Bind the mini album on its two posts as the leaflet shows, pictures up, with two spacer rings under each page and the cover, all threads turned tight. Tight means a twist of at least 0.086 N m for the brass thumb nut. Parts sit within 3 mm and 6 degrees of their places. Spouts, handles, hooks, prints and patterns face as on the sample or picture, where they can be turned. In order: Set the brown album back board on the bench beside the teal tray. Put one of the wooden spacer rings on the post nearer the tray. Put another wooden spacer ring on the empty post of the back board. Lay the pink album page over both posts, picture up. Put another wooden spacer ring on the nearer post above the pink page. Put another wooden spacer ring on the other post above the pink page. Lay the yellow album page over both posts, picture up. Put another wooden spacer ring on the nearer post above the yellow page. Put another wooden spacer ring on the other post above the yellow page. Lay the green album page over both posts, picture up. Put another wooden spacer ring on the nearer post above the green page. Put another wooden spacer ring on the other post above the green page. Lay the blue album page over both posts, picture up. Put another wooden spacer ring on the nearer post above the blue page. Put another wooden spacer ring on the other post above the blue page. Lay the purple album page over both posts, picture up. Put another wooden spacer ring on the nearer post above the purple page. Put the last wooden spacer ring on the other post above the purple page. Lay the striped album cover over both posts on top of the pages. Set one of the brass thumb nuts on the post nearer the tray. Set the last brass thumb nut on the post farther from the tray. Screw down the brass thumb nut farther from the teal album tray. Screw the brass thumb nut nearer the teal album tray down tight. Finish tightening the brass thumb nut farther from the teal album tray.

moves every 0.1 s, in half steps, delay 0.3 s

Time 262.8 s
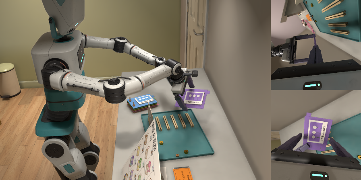C529 R557700574535585538465550421128e471646506 L551697584538524410536585538001e466665687

hold
hold
hold
L500500500500500500521
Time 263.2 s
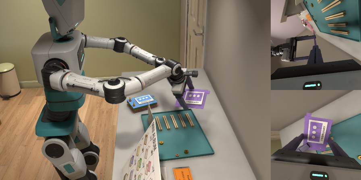C529 R557700574536585538466550421109e471646505 L551697584538524410536585538001e466665687

hold
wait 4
L497498505
L491494518
L485490535
